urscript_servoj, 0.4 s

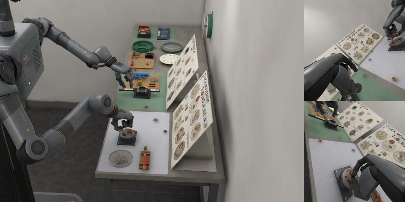R joints 25 34 -56 113 19 -64 36, 499 -1 63, 1 1 -100, 82 57 1, 0, tips 17 33 107, 25 54 109, 6 44 67, -13 42 60. L joints -23 72 -12 124 34 -15 25, 489 310 114, 34 -16 -93, -84 39 -37, 22, tips 16 -20 124, 26 -72 125, 6 -44 75, -13 -41 66. Torso joints 762. Base. Camera 684 -1330 1092, -3 84 -55, 100 5 1
servoj([0.4346, 0.5980, -0.9737, 1.9757, 0.3290, -1.1087, 0.6211]) # right
rq_move(255) # right
set_thumb([0.017, 0.033, 0.107]) # right
set_index([0.025, 0.054, 0.109]) # right
set_middle([0.006, 0.044, 0.067]) # right
set_ring([-0.013, 0.042, 0.060]) # right
servoj([-0.4033, 1.2541, -0.2097, 2.1718, 0.5944, -0.2570, 0.4352]) # left
rq_move(196) # left
set_thumb([0.016, -0.020, 0.124]) # left
set_index([0.026, -0.072, 0.125]) # left
set_middle([0.006, -0.044, 0.075]) # left
set_ring([-0.013, -0.041, 0.066]) # left
set_torso([0.762])
set_base([0.000, 0.000, 0.0000])

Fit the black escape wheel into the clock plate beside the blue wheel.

servoj([0.4380, 0.5951, -0.9769, 1.9732, 0.3314, -1.1173, 0.6214]) # right
rq_move(254) # right
set_thumb([0.018, 0.035, 0.106]) # right
set_index([0.025, 0.051, 0.108]) # right
servoj([-0.4035, 1.2535, -0.2093, 2.1723, 0.5938, -0.2579, 0.4353]) # left
set_thumb([0.016, -0.019, 0.124]) # left
set_base([0.000, 0.000, 0.0003])
